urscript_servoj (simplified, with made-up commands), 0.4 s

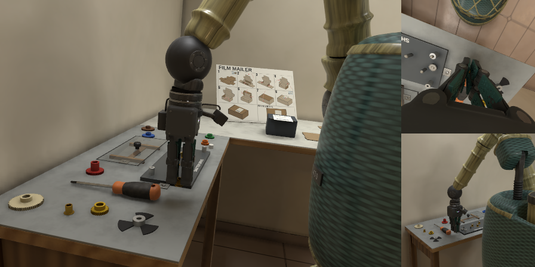R joints 164 -9 30 130 -2 -31 35, 480 26 55, 0 -1 -100, 3 100 -1, 4. Torso joints 449. Base. Camera 405 589 293, 7 -97 -25, -99 -9 9
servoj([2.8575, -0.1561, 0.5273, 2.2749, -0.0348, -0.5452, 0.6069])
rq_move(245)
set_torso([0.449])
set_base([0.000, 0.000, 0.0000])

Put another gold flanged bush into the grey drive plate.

servoj([2.9242, -0.0611, 0.4509, 2.3014, -0.0786, -0.6224, 0.5467])
rq_move(255)
set_base([0.000, 0.000, 0.0001])
